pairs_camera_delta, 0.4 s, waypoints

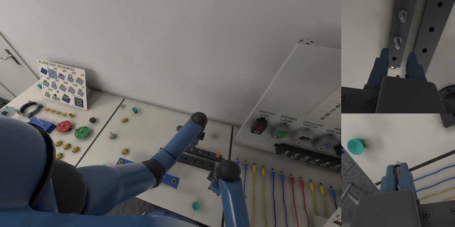R 199 338 710, 0 62 78, 57 -64 51, 9. L 131 169 888, 0 62 78, -32 74 -59, 30. Base. Camera 908, 0 -62 -78

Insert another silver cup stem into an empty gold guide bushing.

R: position x=+0 y=+0 z=+0 grip=-9 | L: position x=+0 y=+34 z=+42 rotation rx=+0.3 ry=+0.0 rz=+0.0 | base forward=+0 left=+0 turn_left=+0.0
